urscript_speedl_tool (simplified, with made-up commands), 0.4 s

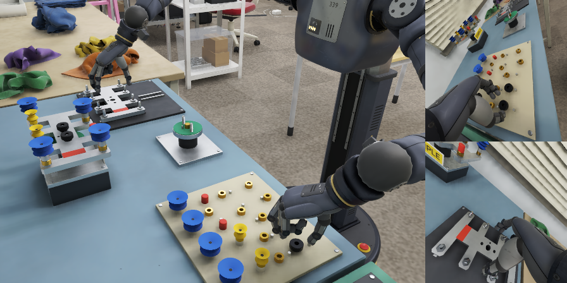R -314 472 1121, 1 100 0, -86 1 -50, 88, tips 15 -5 124, 24 98 126, 6 98 125, -10 40 66, -22 40 59. L 163 507 506, 0 100 0, 90 0 -43, 35, tips 15 -22 124, 24 -72 125, 6 -72 125, -10 -40 66, -21 -39 60. Base. Camera 547, 0 52 85, 100 -1 0

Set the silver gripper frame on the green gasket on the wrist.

right: speedl(in_tool([-0.022, 0.005, 0.019, -0.01, 0.00, 0.01]), a=5)
right: rq_move(20)
right: set_thumb([0.000, 0.000, 0.000])
right: set_index([0.000, 0.000, 0.000])
right: set_middle([0.000, 0.000, 0.000])
right: set_ring([0.000, 0.000, 0.000])
right: set_little([0.000, 0.000, 0.000])
left: speedl(in_tool([0.000, 0.000, 0.000, 0.00, 0.00, 0.00]), a=5)
left: rq_move(160)
left: set_thumb([0.000, 0.000, 0.000])
left: set_index([0.000, 0.000, 0.000])
left: set_middle([0.000, 0.000, 0.000])
left: set_ring([0.000, 0.000, 0.000])
left: set_little([0.000, 0.000, 0.000])
set_base([0.000, 0.000, 0.000])
